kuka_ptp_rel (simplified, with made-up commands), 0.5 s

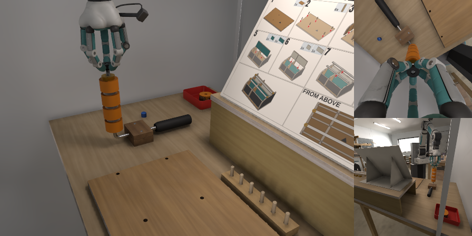R joints 13 20 103 0 57 -149, 563 -114 237, 0 0 -100, -72 69 0, 22, tips 0 -18 146, 19 -7 146, 12 15 146, -11 16 146, -19 -6 146. Torso joints 672. Base. Camera -80 -498 455, 85 27 -45, 30 -96 0

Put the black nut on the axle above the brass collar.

PTP_REL {A1 0.02, A2 0.84, A3 0.58, A4 0.00, A5 -1.42, A6 -0.02}
GRIP(7.0)
